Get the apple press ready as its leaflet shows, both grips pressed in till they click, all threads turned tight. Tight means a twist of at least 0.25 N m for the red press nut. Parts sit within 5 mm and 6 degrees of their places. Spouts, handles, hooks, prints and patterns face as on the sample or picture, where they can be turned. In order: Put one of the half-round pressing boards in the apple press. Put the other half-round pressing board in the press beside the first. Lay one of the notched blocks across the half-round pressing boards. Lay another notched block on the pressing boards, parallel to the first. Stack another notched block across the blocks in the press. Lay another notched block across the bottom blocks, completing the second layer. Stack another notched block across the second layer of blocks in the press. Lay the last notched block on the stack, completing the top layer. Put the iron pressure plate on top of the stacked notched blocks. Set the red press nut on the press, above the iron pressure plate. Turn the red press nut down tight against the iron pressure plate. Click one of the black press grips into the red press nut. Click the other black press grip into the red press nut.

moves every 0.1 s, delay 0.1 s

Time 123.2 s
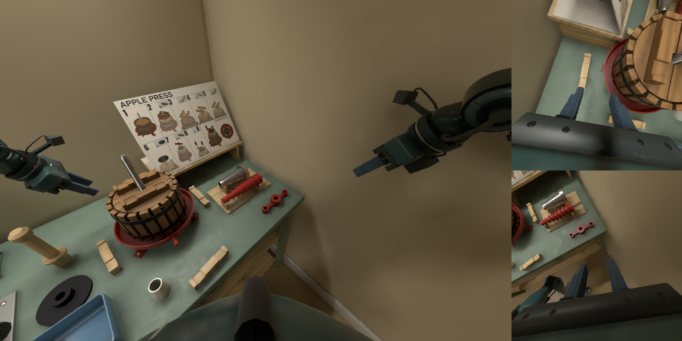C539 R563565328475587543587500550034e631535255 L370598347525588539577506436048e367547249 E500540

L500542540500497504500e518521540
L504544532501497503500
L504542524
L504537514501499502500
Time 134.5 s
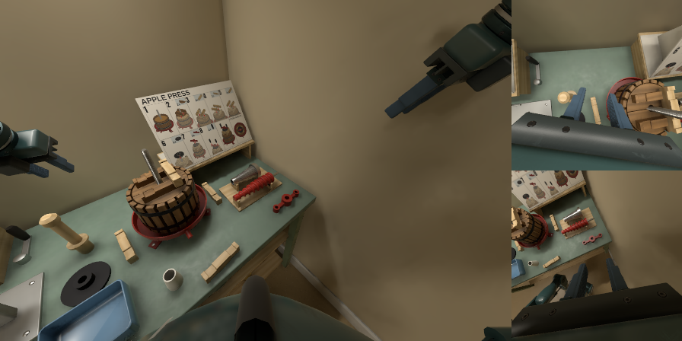C540 R565529329475587543587500549034e626524264 L376567331481588545592500539040e365539237 E500540

B485518556
B489514545
B493508528
B497504513
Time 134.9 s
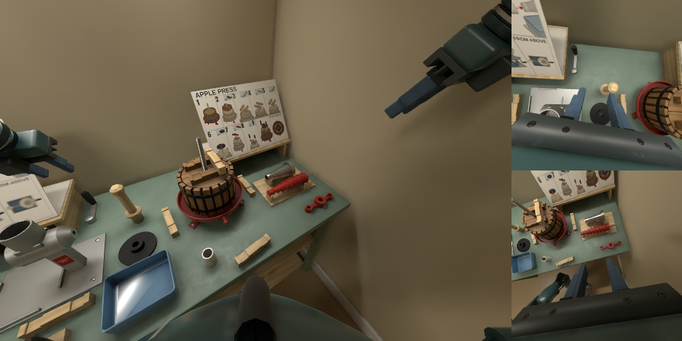C539 R565529329476587543587500549034e625524265 L376567331482587545592499538040e364539235 E500540

B498505515
B496511531
B492519550
B489523560
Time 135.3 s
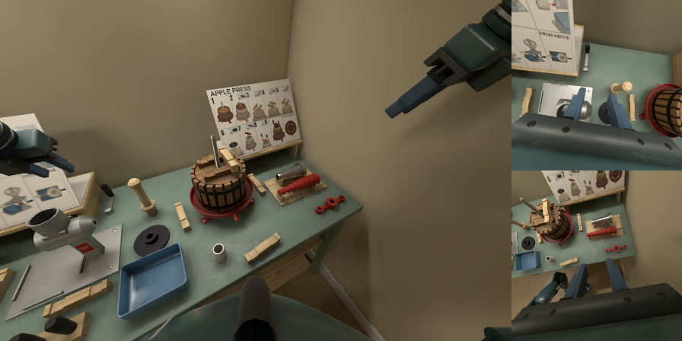C540 R565530329475587543587500549034e625524263 L376567331481588545592500538040e364539237 E500540

B489524562
B490522558
B492517545
B495510527
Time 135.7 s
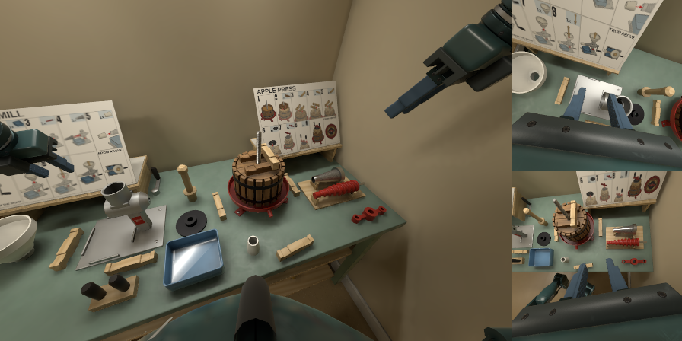C539 R565529329476587543587500549034e626524264 L376567331482587545592500538040e365539237 E500540

hold
hold
hold
hold
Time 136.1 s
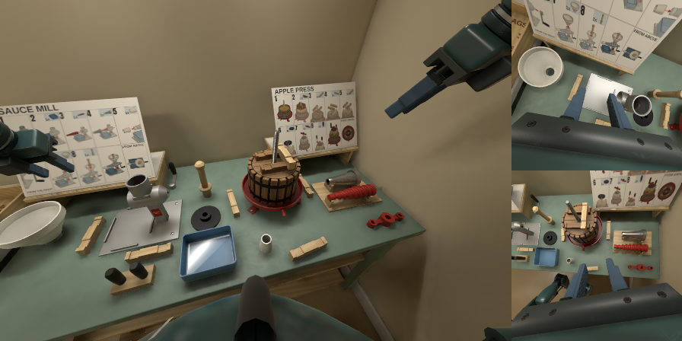C539 R565529329476587543587500549034e626524264 L376567331482587545592500538040e365539237 E500540

hold
hold
L500500500
hold
hold
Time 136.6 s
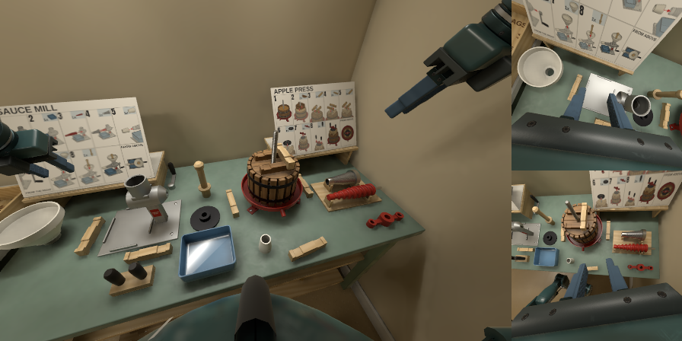C539 R565529329475587543587500549034e626524264 L376567331482588545592500538040e365539237 E500540

hold
L496507499
L492516497500501500500
L488528495500502500500
L487537494500503500500
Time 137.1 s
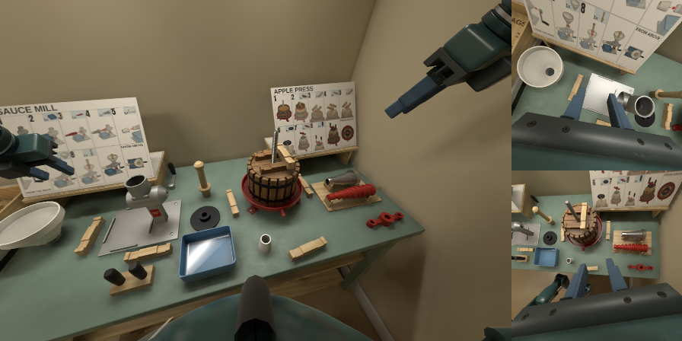C539 R565529329475587543587500549034e626524264 L375570331482588545592500538040e365539235 E500540

L485545494501504500500
L484549494501505500500
L484551494501505500500
L485551494501505500500
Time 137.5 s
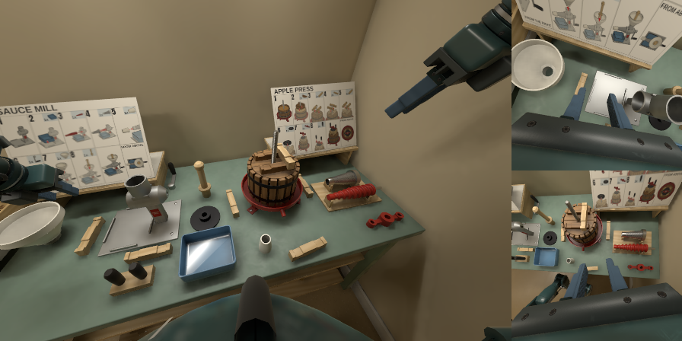C539 R565529329475587543587500549034e626524264 L368588328484587546594500533040e365539229 E500540

L484551494501505500500
L484550494501505500500
L486548494500505500500
L489543495500504500500
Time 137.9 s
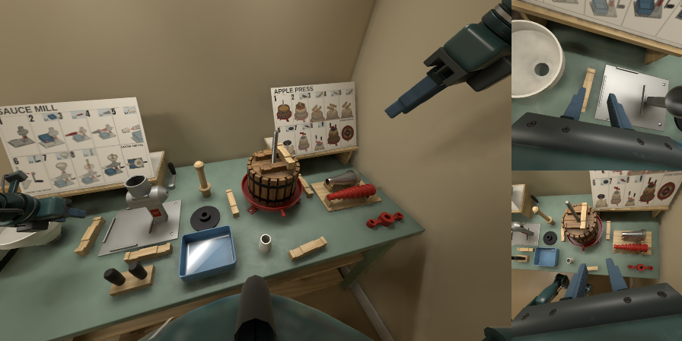C539 R565529329475587543587500549034e626524264 L361610326487587548597500526040e365539228 E500540

L492533497
L495522498
L498511499
L499504499
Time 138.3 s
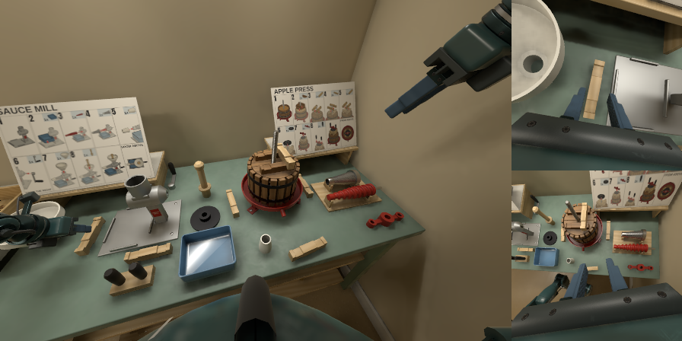C539 R565529329475587543587500549034e626524264 L358625324489587549598500522040e365541232 E500540

hold
hold
L499508503
L498517506
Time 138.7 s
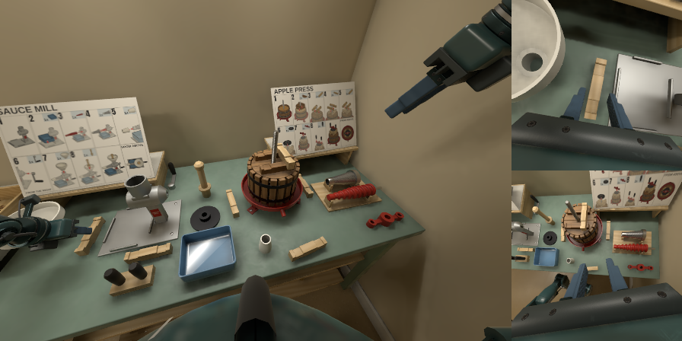C539 R565529329475587543587500549034e626524264 L357626324489587549598500522040e365541232 E500540

L498521506500499500500
L498519504
L499518503
L499516502
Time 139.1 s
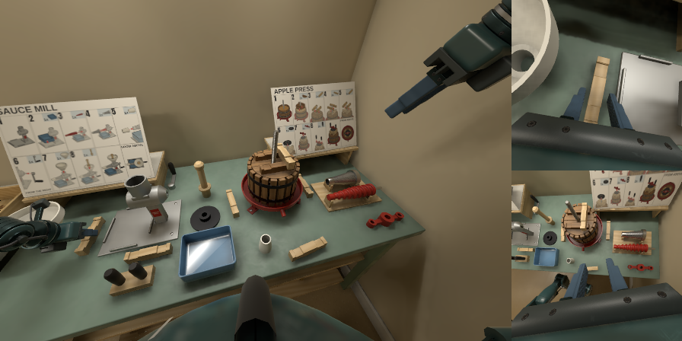C539 R565529329475587543587500549034e626524264 L357633326489587549597500523040e365543238 E500540

L499509502
hold
hold
L500499500500500500460
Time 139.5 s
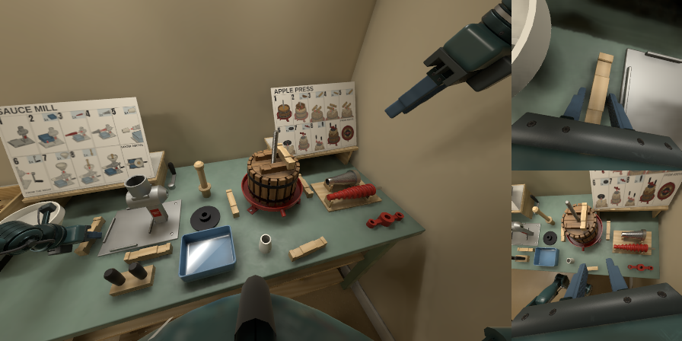C539 R565529329475587543587500549034e626524264 L356638327489587549597500523040e365545241 E500540

hold
hold
hold
hold
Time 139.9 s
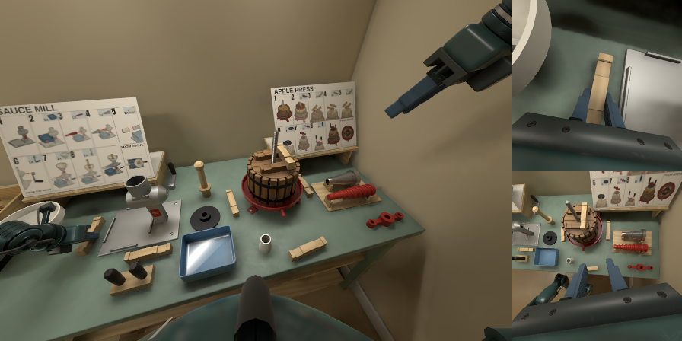C539 R565529329475587543587500549034e626524264 L356638327489587549597500523024e365545240 E500540

hold
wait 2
L500492500
L500483500
L500472500
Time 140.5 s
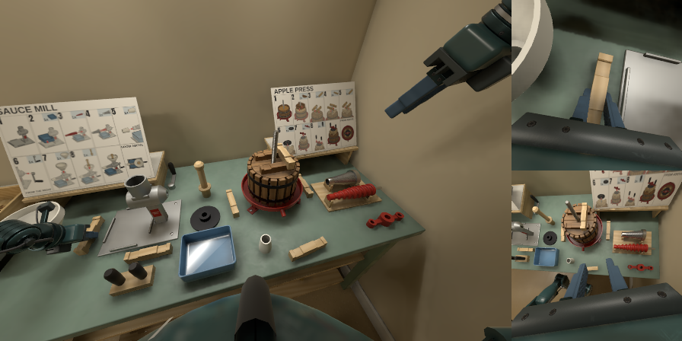C539 R565529329475587543587500549034e626524264 L356636327489587549597500523023e365544240 E500540

L501464500
L502455500
L504451501e500494480
L507446501e500496481
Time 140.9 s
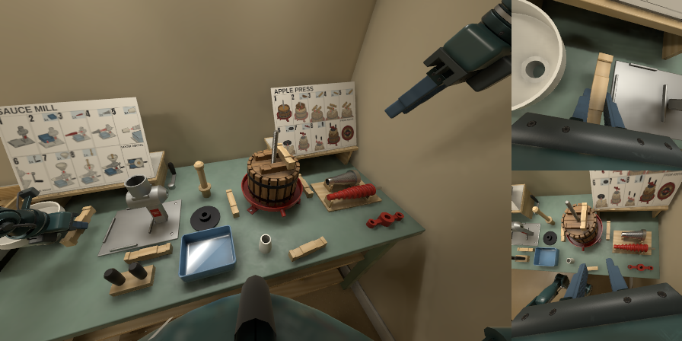C539 R565529329475587543587500549034e626524264 L357622327489587549597500523023e365541233 E500540

L511446502e500497485
L516445503e500498491
L522449504e500499497
L529455505500500501500e500500504
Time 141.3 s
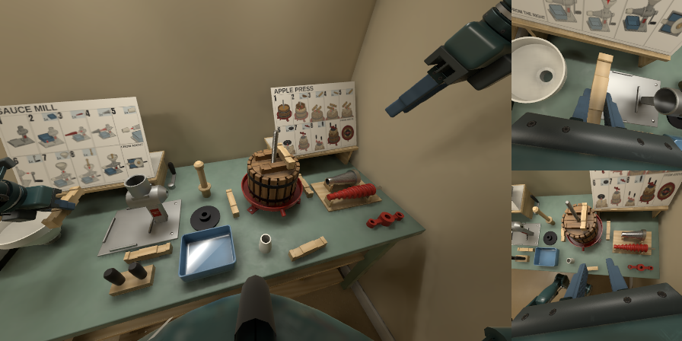C539 R565529329475587543587500549034e626523264 L361599328489587549597500523023e365539227 E500540

L536459508e499501512
L543466510
L547473512
L550481513
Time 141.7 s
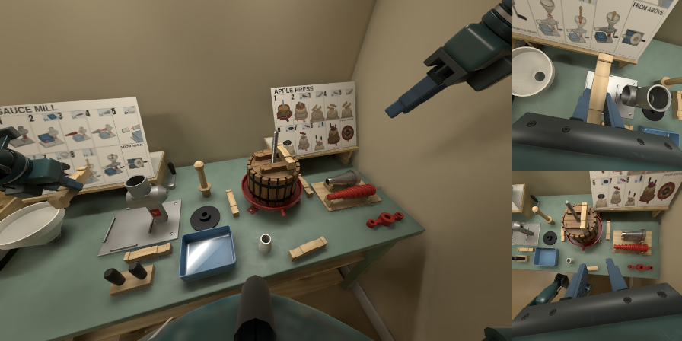C539 R565529329476587543587500549034e626524264 L378580331488586549597500523023e365539231 E500540

L552485514
L553490515
L554493515
Re500500500 L554496516e512496547
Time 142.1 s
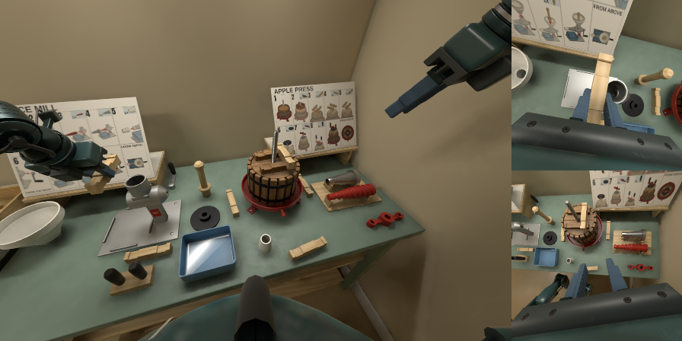C539 R565529329476587543587500549034e626523264 L401574337488586549597500523023e366540246 E500540

L553497516e516494548
L554499517
L554501517
L553502517
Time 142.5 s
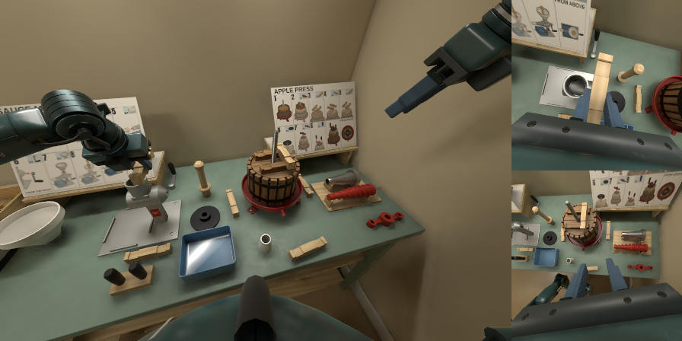C539 R565529329476587543587500549034e626523264 L424573344488586549597500523023e373538266 E500540

L553502517
L554503518500499500500
L554504518e541496542
L553504518
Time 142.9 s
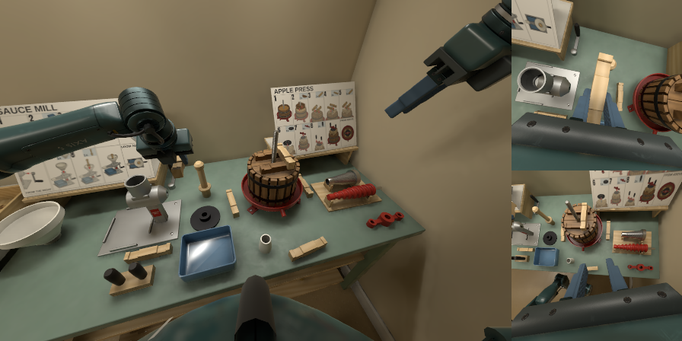C539 R565529329476587543587500549034e626523264 L446575352488587548597500524023e386538286 E500540

L552504518
L553505519
L553506519
L553506519
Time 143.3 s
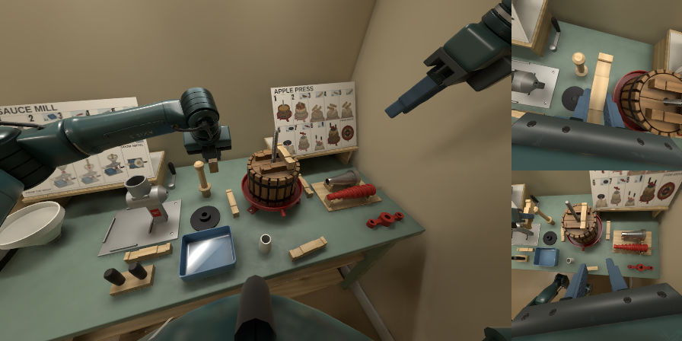C539 R565529329476587543587500549034e626524264 L466576359487587548597500524023e405537301 E500540

L552506519
L549506519
L547506518
L540506516
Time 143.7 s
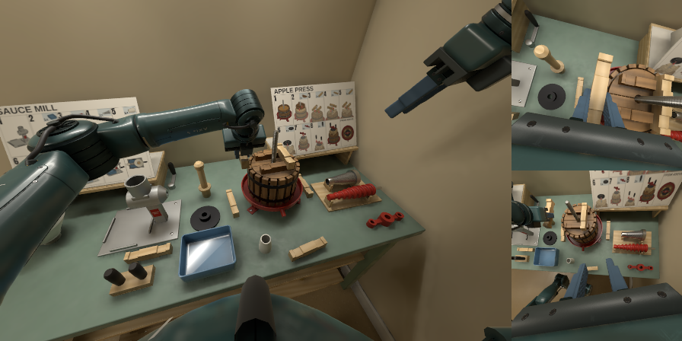C539 R565529329476587543587500549034e626523264 L491580368487587548597501525023e427538309 E500540

L533505513
L525505510
L518505508
L510504504
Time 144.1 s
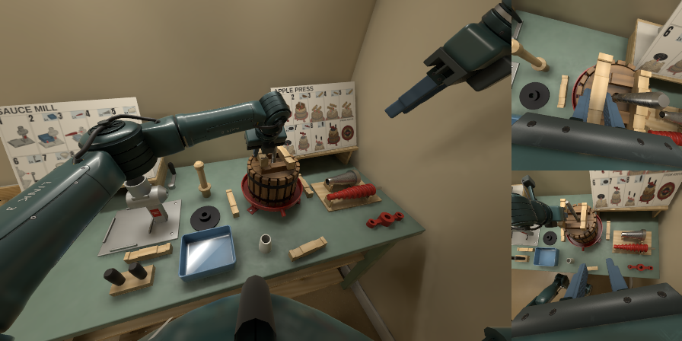C539 R565529329476587543587500549034e626524264 L504582373488587548597500524023e443539311 E500540

hold
hold
hold
L501502501500499500500
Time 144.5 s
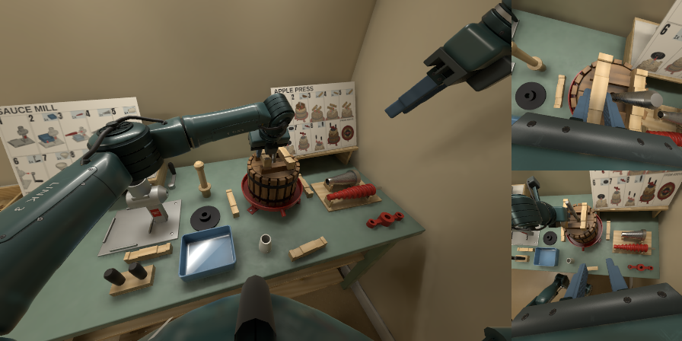C539 R565529329475587543587500549034e626524264 L505583373488587549597500524023e446540311 E500540

L503505501500498500500
L503507501
L502507500
L500507500
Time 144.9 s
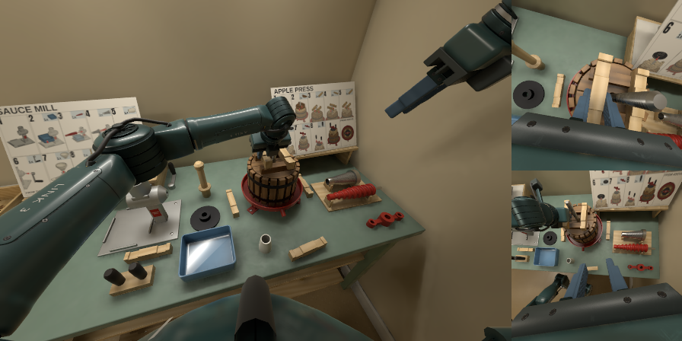C539 R565529329475587543587500549034e626524264 L506585374487587548597500526023e448540310 E500540

L500508500
L500510500
L500510500500499499500
L500506500
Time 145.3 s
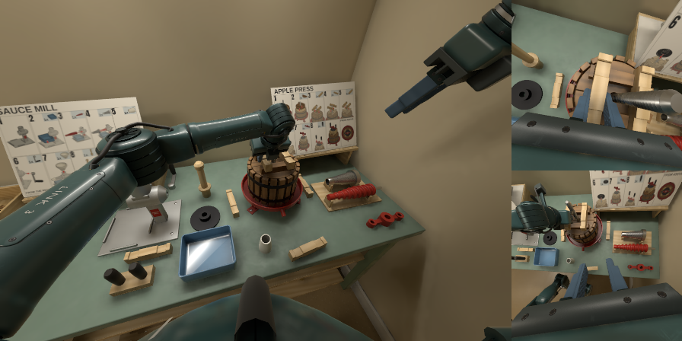C539 R565529329475587543587500549034e626524264 L506588374487587548597500526023e448542310 E500540

hold
hold
L500501500500500501510
L500501500500500500508
L500501500500500500500
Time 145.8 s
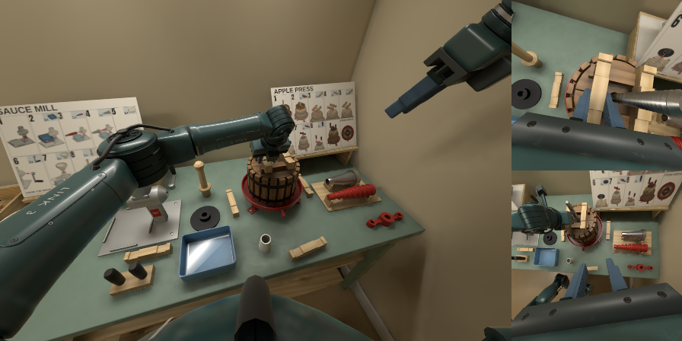C539 R565529329475587543587500549034e626524264 L506590374487587548596500527028e448543310 E500540

hold
L501496498
L501489495
L502483493
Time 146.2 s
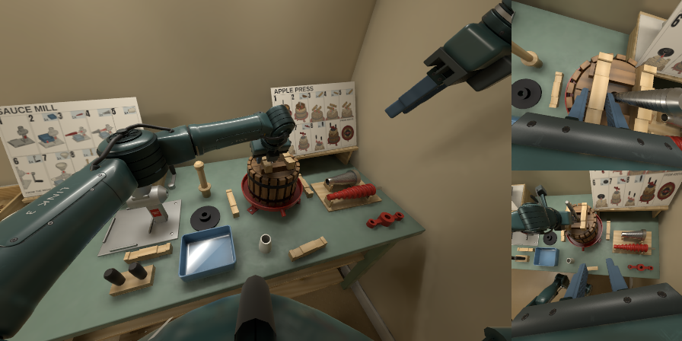C539 R565529329475587543587500549034e626524264 L507589373487587548596500527031e448543310 E500540

L502481492
L503480489500501500500
L505479485500503500500
L510483478500507500500
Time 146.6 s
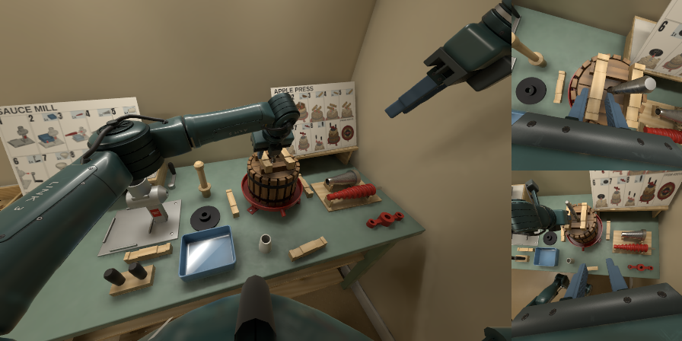C539 R565529329475587543587500549034e626524264 L508580369488586549597499525031e447539311 E500540

L516487469500514500500
L521497462500521500515
L524509457500527500500
L524520457499530500500
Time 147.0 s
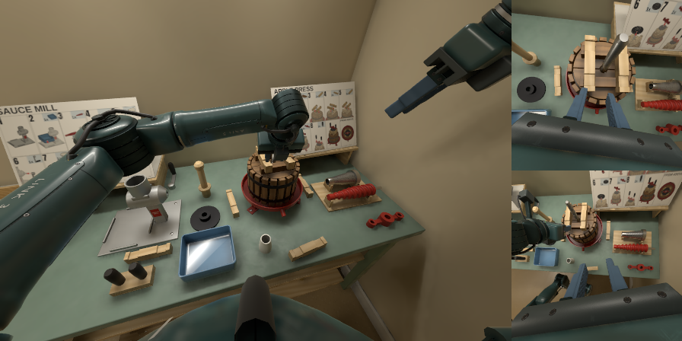C539 R565529329475587543587500549034e626524264 L515577355499586551600499502039e443537311 E500540

L524527458499531501500
L523532461500531500500e491516499
Re500500500 L522536463500531500500e493517499
L520539466499531500500
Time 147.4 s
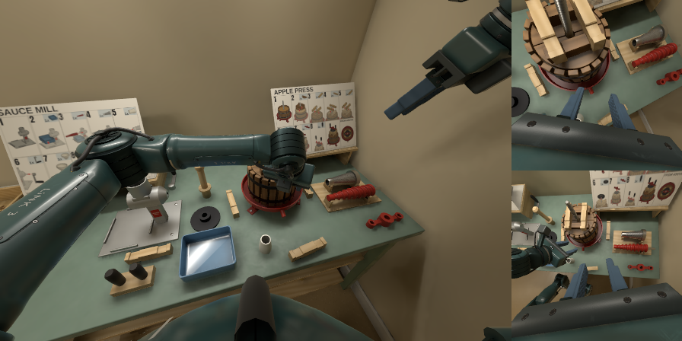C539 R565530329475587543587500549034e626525263 L525590338521586546591500458046e439544310 E500540

L519542467499531500500
L518540469500531499500
L516543470500531499500
L515543473500528500500
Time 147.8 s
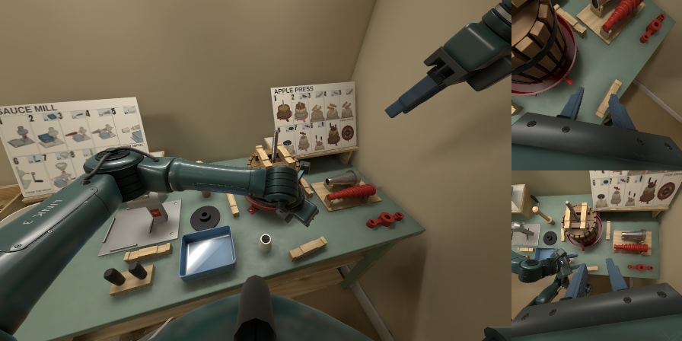C539 R565529329475587543587500549034e626524264 L533606325539586532563500422046e437552310 E500540

L513541477500522500500
L510535482500515500500
L506527488500508500500
L502516494500503500500e503507498
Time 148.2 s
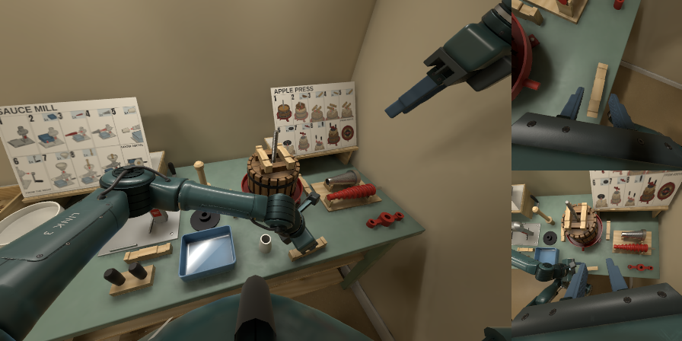C539 R565529329475587543587500549034e626524264 L538622316546587520538501408046e439561308 E500540

L501506498e501500500
L500501500
hold
hold
L501506502
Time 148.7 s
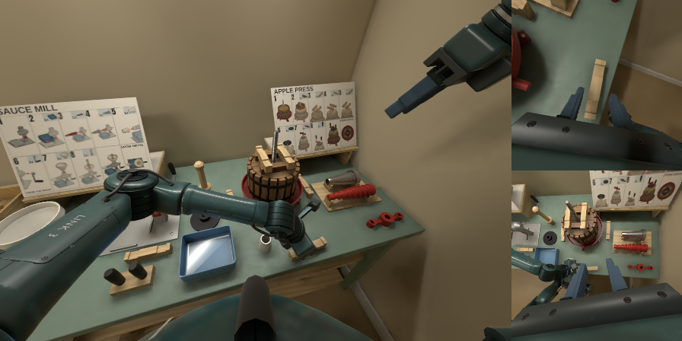C539 R565529329475587543587500549034e626524264 L538625315546587519537501407046e440562307 E500540

L503513503
L504517503499499500500
L504517502
L503516501
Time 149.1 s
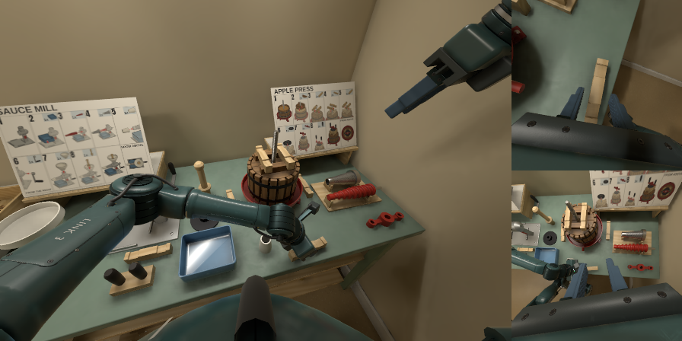C539 R565529329475587543587500549034e626524264 L540630316546587519538500408046e441565307 E500540

L502514501
L502512501
L502511501
hold
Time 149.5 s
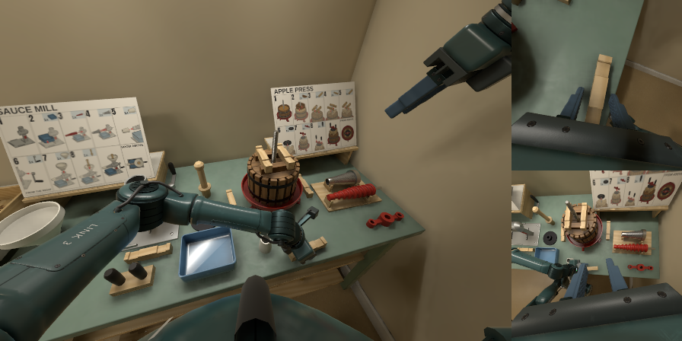C539 R565529329475587543587500549034e626524264 L540636317546587519538500408046e443569305 E500540

L500502500
hold
L500501500500500500460
L500500500500500500460
L500500500500500500460
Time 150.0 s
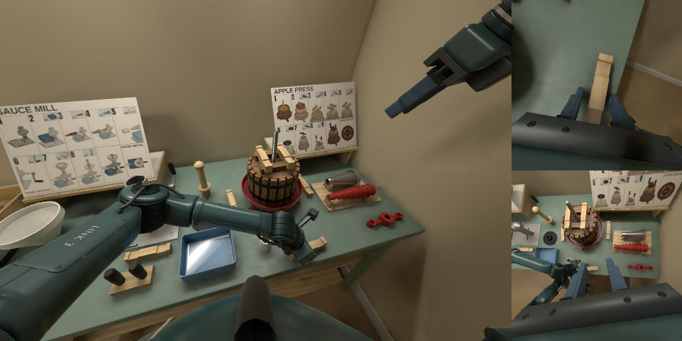C539 R565529329475587543587500549034e626524264 L541638317546587519538500408045e443570305 E500540

L500500500500500500464
hold
hold
hold
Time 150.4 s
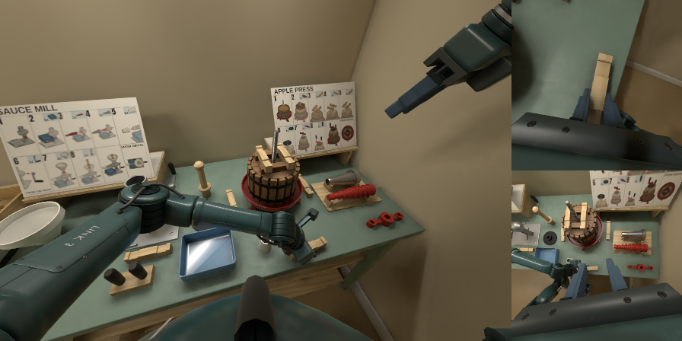C539 R565529329475587543587500549034e626524264 L541637317546587519538500408023e443570305 E500540

hold
L500492500
L500483501
L498475504
L496471508e493480507
